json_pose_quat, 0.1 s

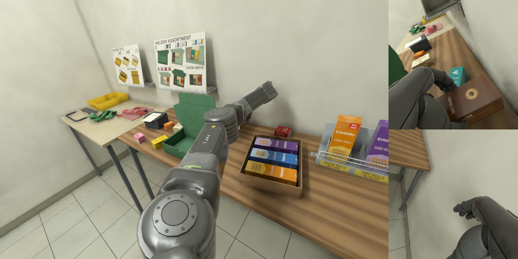R 263 -283 291, 0 0 -100, 100 0 0, 96, tips 15 -12 123, 21 106 124, 4 106 125, -13 107 122, -28 104 102. L 412 828 83, 7 30 -95, 69 -70 -17, 54, tips 15 -12 124, 23 -81 125, 7 -80 125, -10 -40 60, -21 -40 55. Base. Head 80 28. Camera 90 91 494, 8 87 -49, 97 -18 -16
{"right": {"position": [0.263, -0.283, 0.291], "rotation": [0.000, -0.708, -0.706, 0.000], "gripper": 0.096, "thumb": [0.015, -0.012, 0.123], "index": [0.021, 0.106, 0.124], "middle": [0.004, 0.106, 0.125], "ring": [-0.013, 0.107, 0.122], "little": [-0.028, 0.104, 0.102]}, "left": {"position": [0.412, 0.828, 0.083], "rotation": [0.129, -0.919, -0.363, -0.088], "gripper": 0.054, "thumb": [0.015, -0.012, 0.124], "index": [0.023, -0.081, 0.125], "middle": [0.007, -0.080, 0.125], "ring": [-0.010, -0.040, 0.060], "little": [-0.021, -0.040, 0.055]}, "base": [0.000, 0.000, 0.000], "head": [1.391, 0.493]}

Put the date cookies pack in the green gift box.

{"right": {"rotation": [0.001, -0.708, -0.706, 0.000]}, "left": {"position": [0.411, 0.828, 0.089], "gripper": 0.039, "thumb": [0.016, -0.026, 0.123], "index": [0.023, -0.075, 0.124], "middle": [0.007, -0.072, 0.124], "ring": [-0.010, -0.041, 0.057], "little": [-0.021, -0.040, 0.053]}, "head": [1.388, 0.493]}
